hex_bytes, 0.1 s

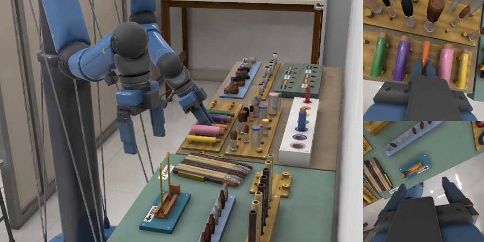R -92 504 1087, 10 99 -7, -56 0 -83, 94. L 69 686 1580, 52 84 -16, -28 0 -96, 14. Base. Camera 704, -1 39 92, 100 2 0

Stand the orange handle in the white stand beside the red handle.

80080080080080080000081C7FF7D47FC80280FFEC800800800
